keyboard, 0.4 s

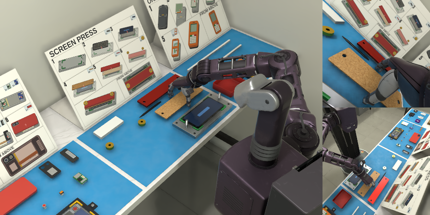R 70 1086 1279, -1 100 2, -75 -2 66, 71, tips 13 -2 104, 20 81 105, 5 81 105, -8 34 55, -18 33 50. Base. Camera 1105, 0 66 75, 100 0 0

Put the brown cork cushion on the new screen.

> x30 thumb 0 12 0 index 0 -9 0 middle 0 -9 0
